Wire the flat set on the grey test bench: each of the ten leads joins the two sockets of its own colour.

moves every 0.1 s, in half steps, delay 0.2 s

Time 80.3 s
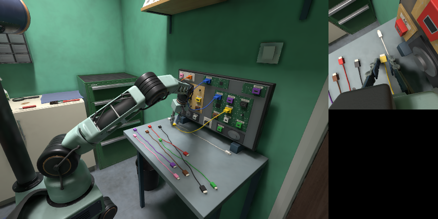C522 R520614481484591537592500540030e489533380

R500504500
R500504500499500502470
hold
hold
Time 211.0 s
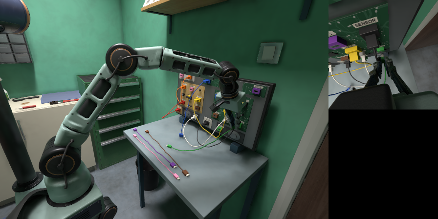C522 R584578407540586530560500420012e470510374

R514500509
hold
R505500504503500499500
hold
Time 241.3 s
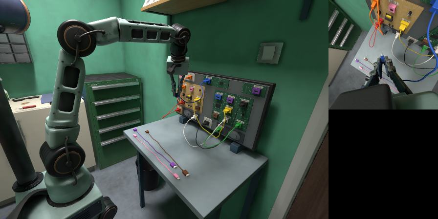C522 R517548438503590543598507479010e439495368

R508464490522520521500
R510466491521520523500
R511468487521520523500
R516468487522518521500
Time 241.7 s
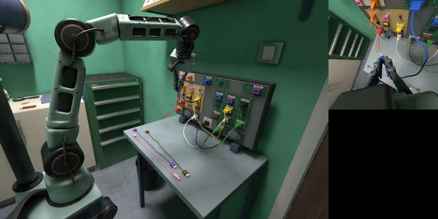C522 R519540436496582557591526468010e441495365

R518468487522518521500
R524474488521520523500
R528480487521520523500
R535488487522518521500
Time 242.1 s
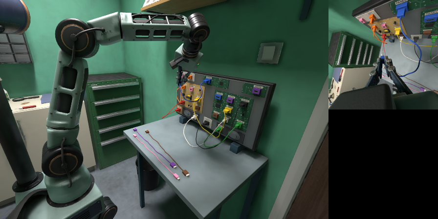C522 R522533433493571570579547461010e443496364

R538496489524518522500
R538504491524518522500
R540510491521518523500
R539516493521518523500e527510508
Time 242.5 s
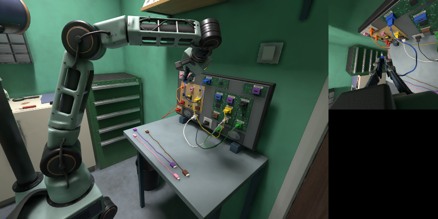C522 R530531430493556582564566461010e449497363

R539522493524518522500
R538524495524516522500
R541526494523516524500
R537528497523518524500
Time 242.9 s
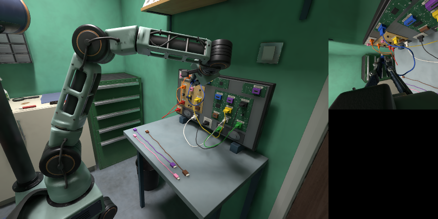C522 R538535429496540592546582466010e455500364

R537530499522518521500
R537532499522516521500
R539532500524516522500
R539536500523516524500
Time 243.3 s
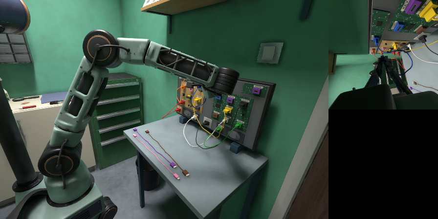C522 R547541428502523597528593477010e462503364

R538538501523516524500
R539538504524516522500
R537536503521514519500
R535534504513508511500
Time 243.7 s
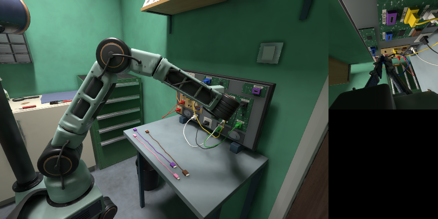C522 R556549428511506599509599493010e470508365

R531528503504504506500
R518516503
hold
hold
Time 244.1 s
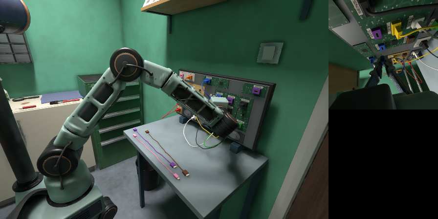C522 R563556429516499599501600501010e476513366

hold
hold
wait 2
R507500505
R514502509
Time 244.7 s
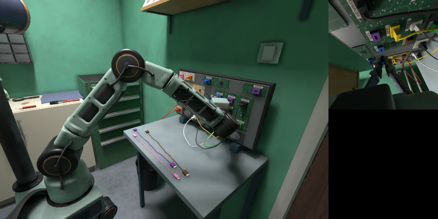C522 R563556429516500599501600500010e475513366

R517502513502500501500
R517500513
R515500510500502500500
R512500509
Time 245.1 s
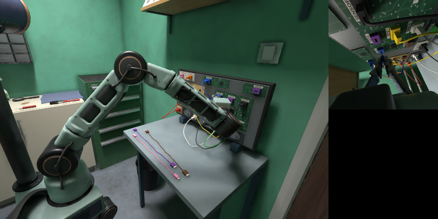C522 R565556431516499599501600501010e478515367

R507500505
R505500504
hold
hold
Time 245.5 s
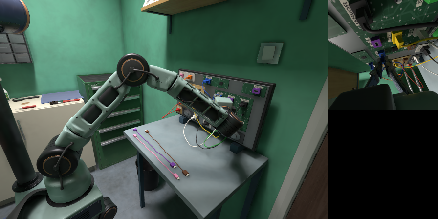C522 R567556432516499599501600501010e479516367

R508500507
R514500509
R518500513
R520500516
R522500517
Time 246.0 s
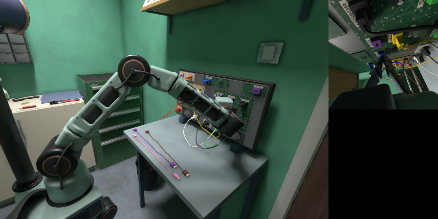C522 R568556433515500599501600500010e480517367

R523500517
hold
R522500517
R515500512
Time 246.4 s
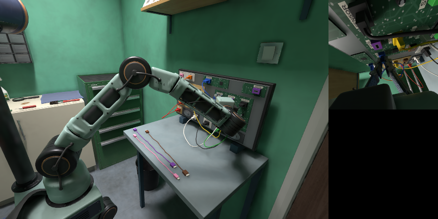C522 R569556433514500599501600500010e481518367

R506500507
R501500503
R496500499
R497500497
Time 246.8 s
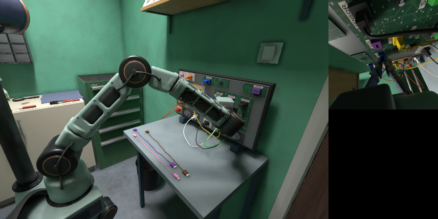C522 R568556434517499599501600501010e479516367

hold
hold
R498500499500500500512
R500500500
hold
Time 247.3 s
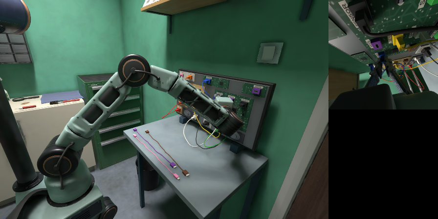C522 R568556434517499599501600501014e479516367

hold
hold
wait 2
R493500472
R485500443e494492487
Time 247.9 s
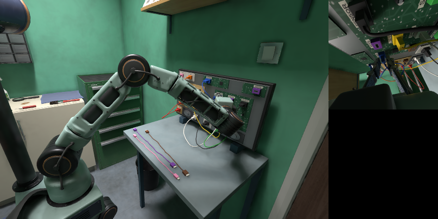C522 R568556433517499599501600501022e479516367

R476500421
R465506423501498498508
R448518451495494490500
R431530489491488479500
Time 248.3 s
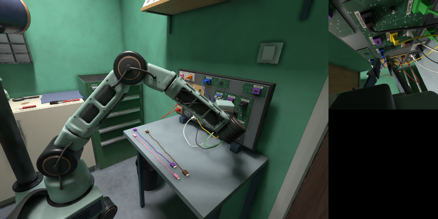C522 R563557419517499598501600501024e477513363

R427534511488482474500
R436532512489480472500
R440530512487480472500
R441528514488480470500
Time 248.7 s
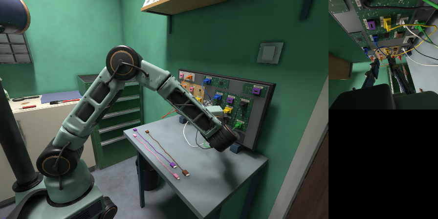C522 R549563418507504600519598495030e473510363

R445526511488480470500
R447526510488480470500
R447524510490480470500
R449524511489480472500
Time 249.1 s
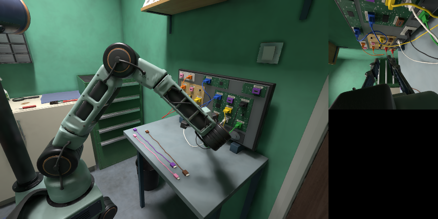C522 R537569421495513599542590490030e471509364

R452522510489480472500
R452520510490480470500
R452522510492480471500
R452520510492480471500
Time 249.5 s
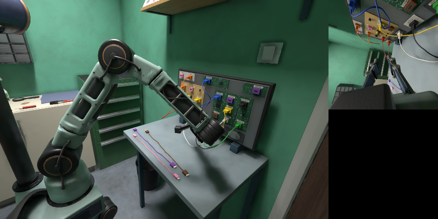C522 R524575423484524596564576492030e467506365

R451522511492478471500
R451520511492478471500
R452522514491478473500
R454520515492478471500e472488511
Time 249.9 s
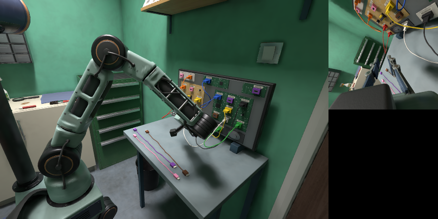C522 R515579425476533591578562498030e462503366

R454520519493478472500e470488512
R454518525493478474500
R456520531493478474500
R459520534493478472500
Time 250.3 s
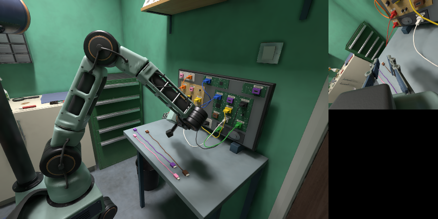C522 R505583429470544585589544509030e456501368

R459520536493478472500
R458522538493478472500
R459524542495476473500
R459526542495476474500
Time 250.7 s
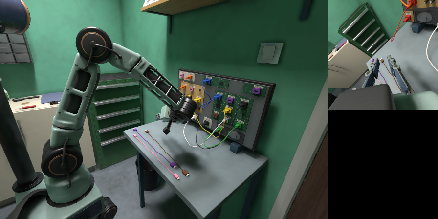C522 R496588437466554577594525523030e450499370

R456526543495476474500
R454528543495476474500
R453534544497476475500
R455536541498480478500
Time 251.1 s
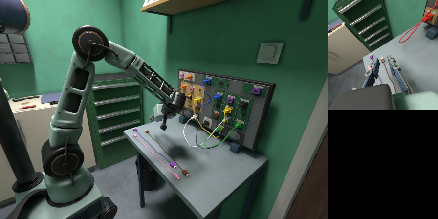C522 R486594447464564568591508540030e446498372

R465534532497488486500
R474528522498494493500
R487516512
hold
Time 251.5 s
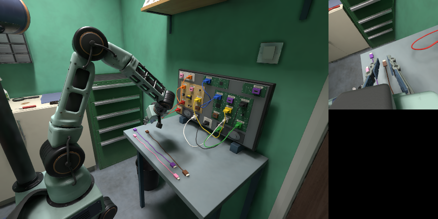C522 R478601454465569563587499550030e444498375

hold
hold
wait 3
R500522500500498500500
R500542500
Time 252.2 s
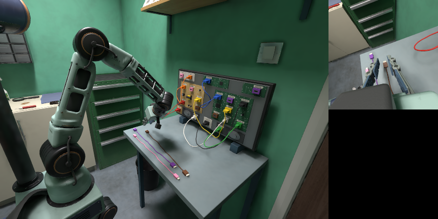C522 R478602455465569563587499550030e444498375

R500552500497498501500
R498548499
R499538502
R500528500
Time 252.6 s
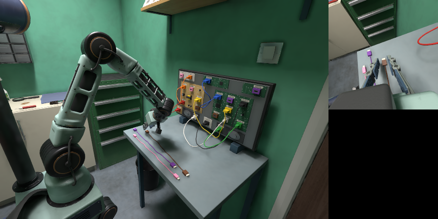C522 R478612455464570562586500551030e449502380

R500516500
hold
hold
R500500500500500500470
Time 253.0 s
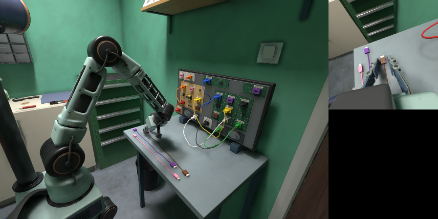C522 R478616455464570562586500551030e451503382

hold
hold
hold
hold
hold
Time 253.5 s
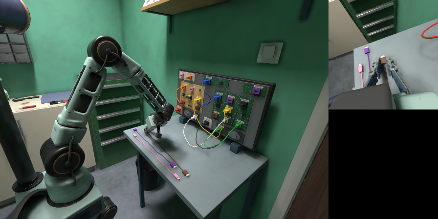C522 R478616455464570562586500551017e451503382

hold
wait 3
R505474498500502500500
R513450494498506499500
R524442494494516500500
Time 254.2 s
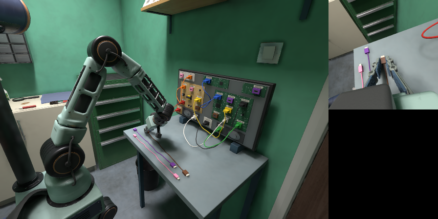C522 R479612455465570562587500550017e450502381

R530448494490526498500
R532458495490532498500
R532468495490534498500
R529474496487534500500
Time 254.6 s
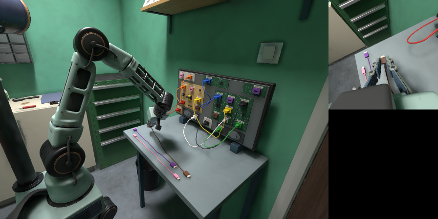C522 R485602453478574563595502531017e442497373

R529474496485534499500
R529474496488534498500
R529474496488532498500
R529474496488532498500
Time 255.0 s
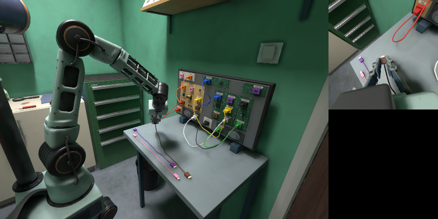C522 R491597452492580560600503509017e435494368

R531474497488534498500
R531474497490536498500
R533474497492536499500
R537476499494534500500
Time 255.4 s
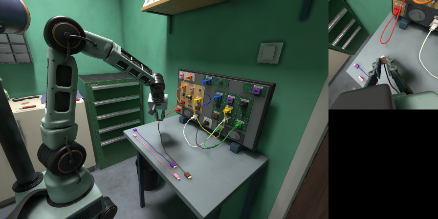C522 R497591451508584553599501483017e431493365

R540478500496536499500
R544480502501536498500
R545480504503536499500
R544482502503536499500
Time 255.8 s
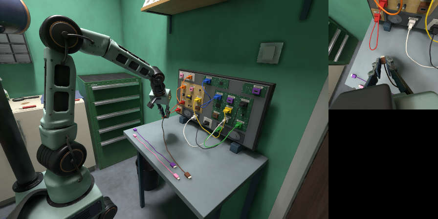C522 R506586451522585547591500458017e430493365

R546480502501536498500
R547480505503536497500
R554482510506536496500
R559484520511530489500
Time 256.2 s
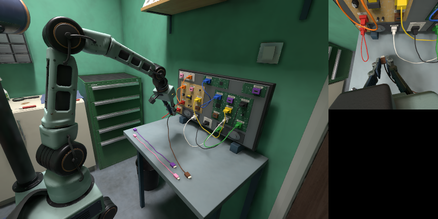C522 R516581452535585541576500435017e430494368

R567486532515524482500e502508539
R569492539518518481500
R566496540518514481500
R554500533513508483500
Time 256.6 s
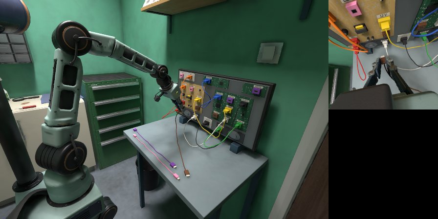C522 R532578459552575541562500421017e432496377

R538504525508502490500
R524504509504500495500
R514502492
R508498484
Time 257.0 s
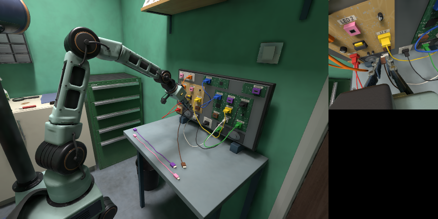C522 R539579464558569544560500420017e435498383

R510498485
R508500484
R506502485
hold
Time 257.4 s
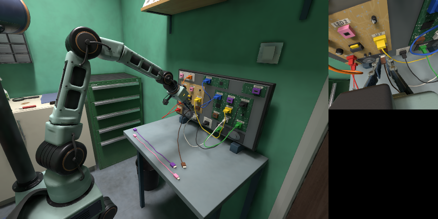C522 R541578460558569544560500420017e436498380

R499502497
hold
hold
hold
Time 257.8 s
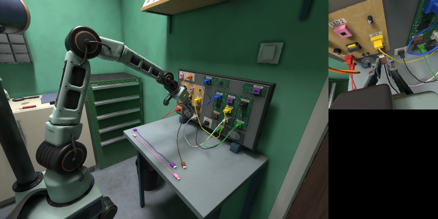C522 R541579459558569544560500420017e436497380

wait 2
R509496505499502502500
R515494510499504502500
R519496511500504500500
R517498513
R515498512
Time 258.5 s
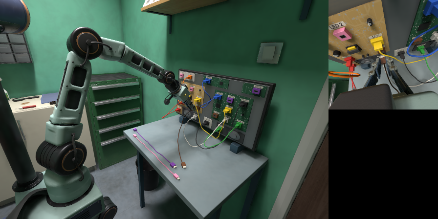C522 R544578460558570542559501419017e437499383

R512498509
hold
hold
R506498502
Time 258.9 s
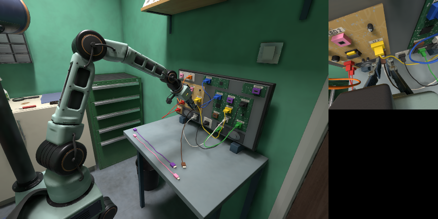C522 R546578462558570542558501419017e439500384

hold
R507498505
R511498506
R517498511
R522498515
R523498517
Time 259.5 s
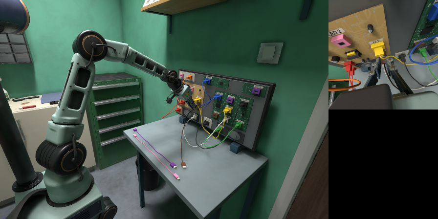C522 R546578463557571542558501419017e440500385

R523498517
R517498511
R512498507
R506498502
